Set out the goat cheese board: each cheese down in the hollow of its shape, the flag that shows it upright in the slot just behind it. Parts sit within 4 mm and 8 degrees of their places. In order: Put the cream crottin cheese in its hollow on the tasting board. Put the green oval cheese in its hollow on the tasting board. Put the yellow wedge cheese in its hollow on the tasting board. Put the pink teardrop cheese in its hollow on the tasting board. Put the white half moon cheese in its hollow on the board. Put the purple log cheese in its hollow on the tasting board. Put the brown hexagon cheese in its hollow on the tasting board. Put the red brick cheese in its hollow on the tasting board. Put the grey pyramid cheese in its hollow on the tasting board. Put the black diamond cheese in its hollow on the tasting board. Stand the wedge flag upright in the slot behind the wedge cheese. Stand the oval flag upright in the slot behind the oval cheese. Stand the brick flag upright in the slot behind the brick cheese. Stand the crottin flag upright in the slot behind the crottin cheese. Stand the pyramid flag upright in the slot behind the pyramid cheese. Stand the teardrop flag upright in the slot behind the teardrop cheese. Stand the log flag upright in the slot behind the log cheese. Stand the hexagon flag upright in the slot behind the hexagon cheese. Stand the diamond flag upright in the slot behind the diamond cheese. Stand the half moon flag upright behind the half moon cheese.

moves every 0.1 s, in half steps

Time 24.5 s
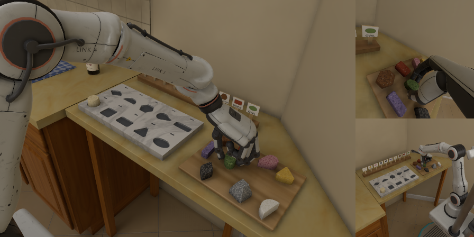C536 R544645400500600501597500476034t522540677i533595678m509594678r486557594l469555585e445536336

Rt500505500m500495500
Rt499500500i500496501m500500499
Rt500504499i500499500m500498499r500500499l501500499
Rt500507497i500498499m500496498r500500496l501501497
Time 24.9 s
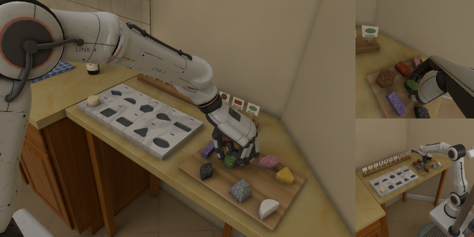C536 R543645400500600501597500476032t522540677i534593678m509594678r486557594l470555584e445536336

R500496498i500499499l501501496
R500484498t500508498i500497499m500495499r500500496l501501496
R498468500500498500500r500500496l501501496
R483458504500486500500i499497499r500500496
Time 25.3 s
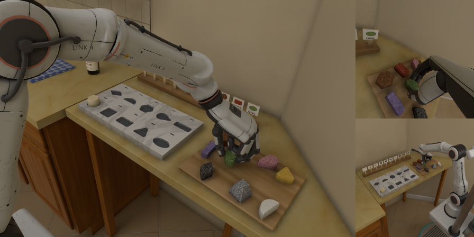C536 R543641400500600500598500478031t522541676i534593678m509593678r486557588l470557579e444536335

R465456509500472500500r500501496l500501497
R450468513500466500500r500501496l500501497
R442482517500466500500
R439490518500466500500r500501497l500501497
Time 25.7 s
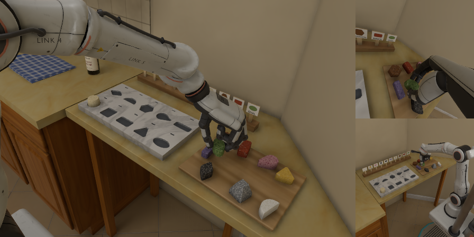C536 R532636404501600500600499503031t522541677i533593678m509593678r486558584l470558576e436532328

R439494518500464502500
R439498518502464501500r499502498
R439498518502466501500
R439498518500466502500
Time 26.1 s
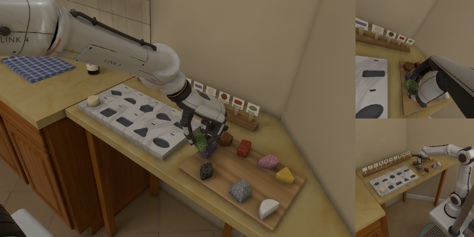C536 R518635408501600500595499530031t522541677i533593678m509593678r486560582l469559574e429529321

R439498518500466502500
R439500518500466502500
R439498518502466501500
R439500520503466503500
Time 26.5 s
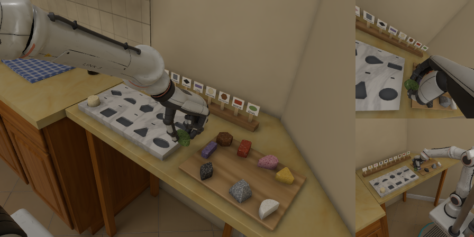C536 R505635413502600500584499554031t522541677i533593678m509593678r486560582l469559574e424528316

R439500518501466504500
R439504518500466502500
R441510519500466502500
R456520513501472504500
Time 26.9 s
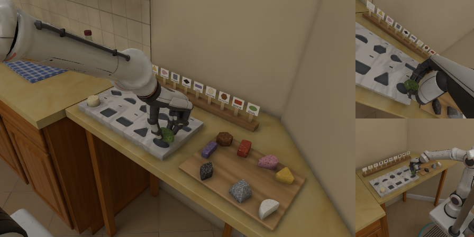C536 R492637417501600500568499574031t522541677i533593678m509593678r486560582l469559574e421528312

R473526509501478504500
R488518503
R496506499502496501500
hold
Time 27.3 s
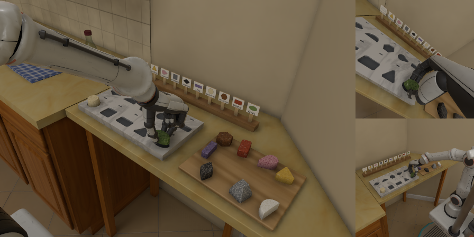C536 R489640418501600500562499579031t522541677i533593678m509593678r486560582l469559574e422528313

hold
R500506500499502496500
R496514499500500492500t501505499i500498500m499496499
R496516499t500502500i500499500m500499500
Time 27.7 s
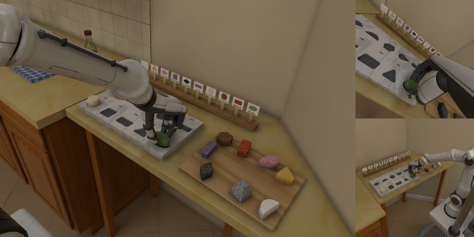C536 R489642418504600500562497579031t522541677i533593678m509593678r486560582l469559574e422528313

R498514499t500499500i500501500m500501500
R500508498t500499500i500501500
R500504498t500498500i500502500m500502500
Rt500498500i500503500m500503500
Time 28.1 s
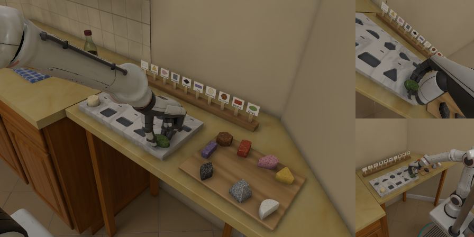C536 R489644418504600500562497579035t522539677i533595678m509595678r486560582l469559574e422528314

Rt500495500i500505500m500506500r500499502l500499502
Rt500495500m500504500r500500504
Ri500502500r500499505l501496505
R501496498r500500505l502496505
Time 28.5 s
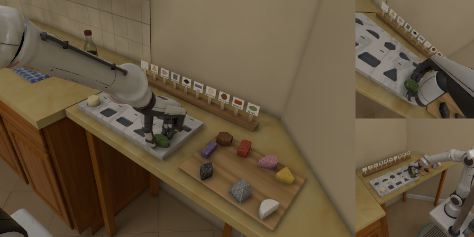C536 R489644418504600500562497579044t522534677i534599678m509600679r486559586l469556578e422528314

R501480498m500500499r500500505l502497505
R509464496500504500500t500498500i500502500m500502499r500501504l501500502
R542464485500512500500t500495500i500505500m500505500r500500503l500500502
R575476472500520500500r500500502l500501502
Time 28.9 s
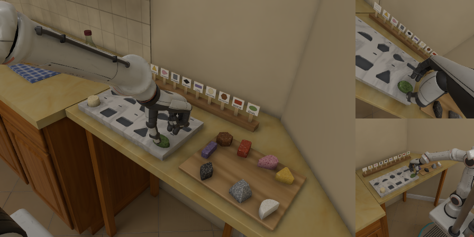C536 R495638415504600500566497575050t522531677i534602678m509603678r486559591l470554582e421528312

R594488465500524502500r500499502
R600496464500524502500l500501502
R604500463498524500500r500499501
R602500461498526499500r500499501
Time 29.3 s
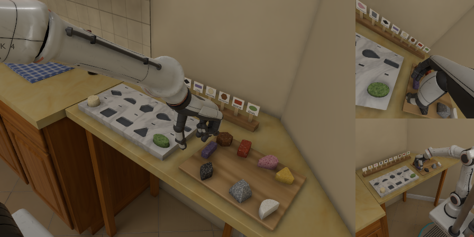C536 R517637408502600500579499561054t521529677i534604678m509604678r486558593l469555584e427529317

R600498462500526498500r500499501
R600498462501524498500
R600498462500524498500
R602498461500526498500
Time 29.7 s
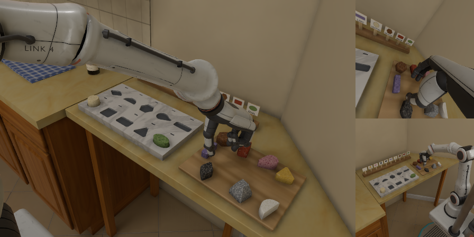C536 R539637400500600500589500545054t522529677i534604678m509604678r486557594l469555584e436530322

R602498463500526498500
R602500463500526498500
R600500464500524498500
R600498462500524498500
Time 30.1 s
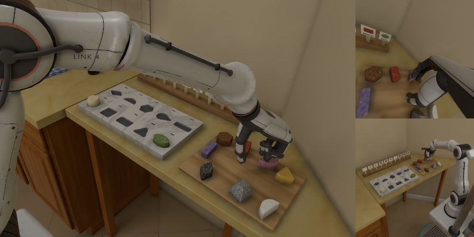C536 R561637392499600500596501528054t522529677i534604678m509604678r486557594l469555584e448535327

R598500462499526496500
R590502466501524496500
R568508474501518498500
R543512483500512498500
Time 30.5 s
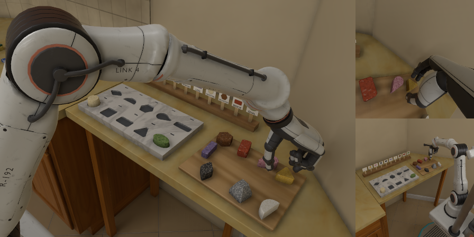C536 R579638385499600501599501512054t522529677i534604678m509604678r486557594l469555584e459540330

R518508491499506496500
hold
R498498500
hold
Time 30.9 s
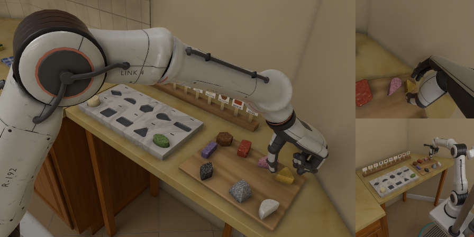C536 R580639385500600501599499511054t522529677i534604678m509604678r486557594l469555584e461541331

R498502500
R498514499
R498526499t500503500i500498500m500496500
R500526498t500506500i500495500m500494500
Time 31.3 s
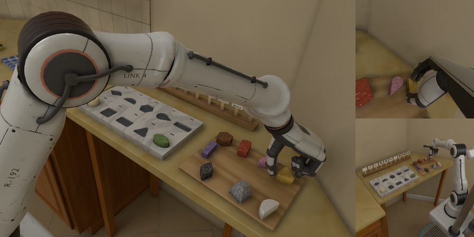C536 R580643385501600500599499511051t522530677i534603678m509602678r486557594l469555584e462542331

R498518499
R498508499t500505500i500495500m500494500
Rt500504500i500495500m500494500
Rt499500500m500494500
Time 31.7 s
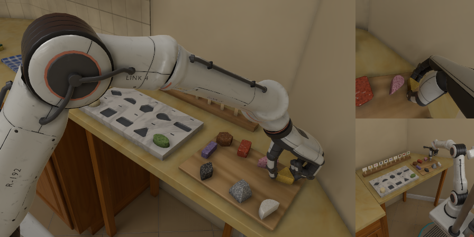C536 R580645385501600501599499511041t522535677i534597678m509596679r486557594l469555584e463543332

Ri500499500m500500499
Rt500505499m500498499r500500499
Rt501509498i500499499m500497498r500500496l501501497
R498496499i500498499l501501496
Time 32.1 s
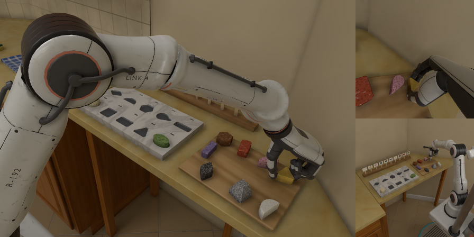C536 R580645385501600501599499511040t522536677i534597678m509596678r486557591l470556582e463543332

R498484499i500497500r500500496
R496468501t500506499r500500496l501501496
R481450507500486500500i499497500r500500496
R462444514500472500500r500501496l501501497
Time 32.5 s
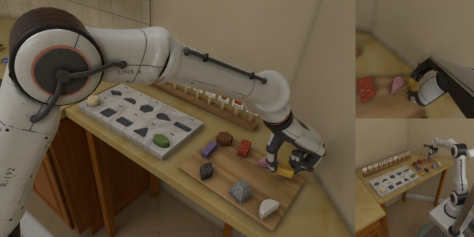C536 R578638386501600500598499518040t522536677i534597678m509596678r486557587l470557578e460541330

R443456521500466500500r500501496l500501497
R429472529500464500500
R424486532500464502500i500497499r499501497l500501498
R421494531500464502500
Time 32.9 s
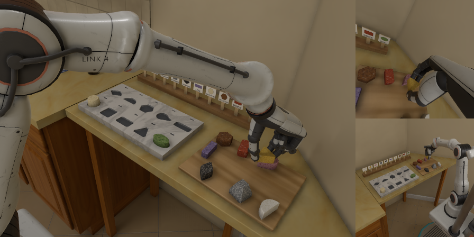C536 R563633393501600500590499544040t522536677i533597678m509596678r486558583l470558575e450535326

R419498531500464502500
R421498531500464502500r500502499l500500499
R419498531503464503500
R421500531503464503500
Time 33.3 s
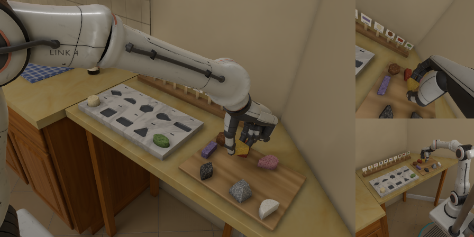C536 R546633400502600500575499566040t522536677i534597678m509596678r486560582l469558574e442532323

R421498531500464502500
R419498531500464502500
R420500533501462504500
R421500531501464504500
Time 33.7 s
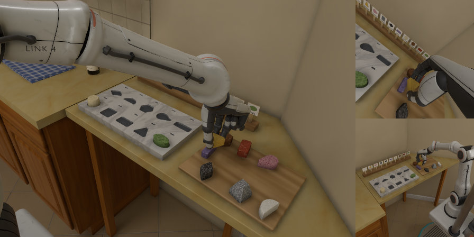C536 R529633407502600500553499585040t522536677i534597678m509596678r486560582l469558574e437530321

R419500531501464504500
R421498531501464504500
R421500531501464504500
R423500530500464502500
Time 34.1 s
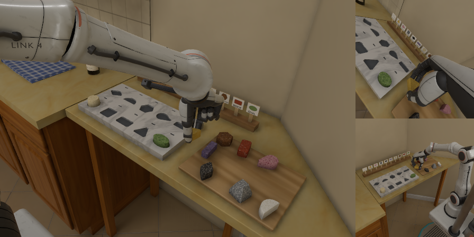C536 R511633414501600500529500596040t522536677i534597678m509596678r486560582l469558574e433530320

R422498533500464502500
R421500531501464504500
R421500531501464504500
R421500531501464504500
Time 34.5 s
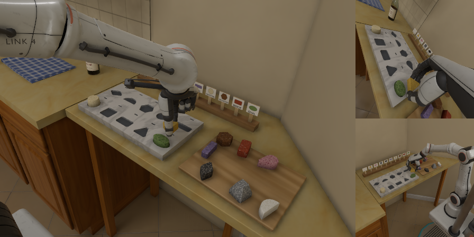C536 R494633421502600500501500600040t522536677i534597678m509596678r486560582l469558574e431529321

R421502531501464504500
R421506531500464502500
R425514530500464502500
R430522526501464504500
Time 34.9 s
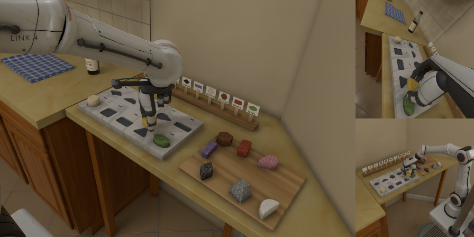C536 R478635428501600500474500597040t522536677i534597678m509596678r486560582l469558574e431530323

R453530518501472504500
R475534508500482502500
R490522502500490502500
hold
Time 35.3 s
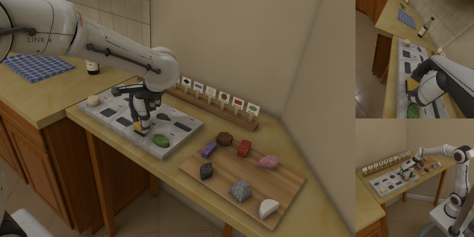C536 R473641430501600500462500593040t522536677i534597678m509596678r486560582l469558574e433531328

hold
hold
R499506496502500501500
R499512496503498503500t500505499m499497499
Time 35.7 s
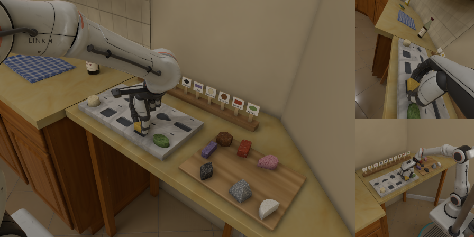C536 R473641430500600501462499593040t522536677i534597678m509596678r486560582l469558574e434531328

R500516498t500502500i500499500m500499500
R500514498t500499500i500501500m500501500
R500510498t500499500i500502500
Rt500498500i500502500m500502500
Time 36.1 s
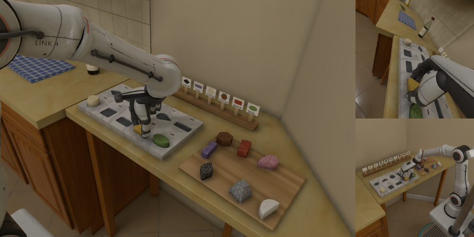C536 R473644430499600501462498592043t522534677i534598678m509597678r486560582l469558574e435532330

Rt500498500i500503500m500503500
Rt500495500i500505500m500506500r500499502l500499502
Rt500496500r500500504
Rr500500506l501498508
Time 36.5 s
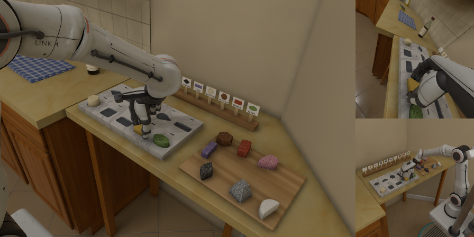C536 R473644430499600501462498592052t521530677i534603678m509603678r486559584l469557576e435532330

R500496498r500499506
R500480498r500500505l501500504
R504462493r500500503l500500503
R525448477500498500500r500500503
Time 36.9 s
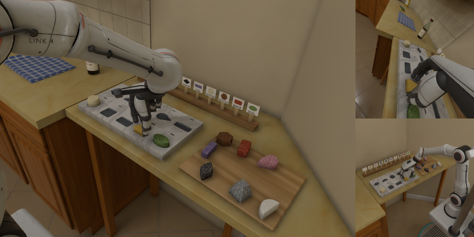C536 R474639429499600501461498592053t521529677i534603678m509604678r486559590l469556582e434531328

R549444458500496500500t500504500i500497500m500496500r500498504l501499503
R568460443500494500500t500506500i500495500m500494500
R578480434498494500500i500495500
R585492430498496500500t500505500i500495500m500495500
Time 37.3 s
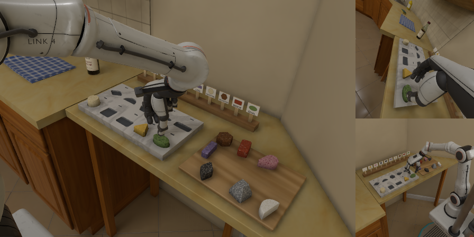C536 R489631417500600502458498591042t522535677i534598678m509598678r486557594l470555585e435531324

R585498429498496500500t500502499i500499499m500498499r500500499l500500499
R583500429498494500500t500506499i500497500m499496499r500500496l500500497
R583500429498494499500t499500500i500499500m500499500r499500500l501500500
R583502429496496499500t500503500i500498500m500498500r500500499l500500499
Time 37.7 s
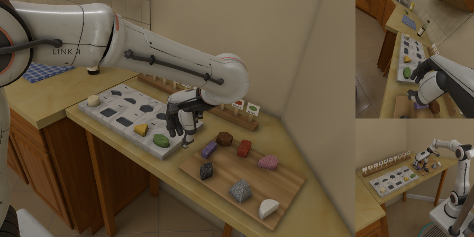C536 R507631402500600502454498589036t521538676i534596678m509595678r486557592l470555583e443532324

R583502429496496501500t500498500m500501500r500500502l500500502
R585500430498494500500t500499500m500501500
R583500431498494499500
R583500429498496499500
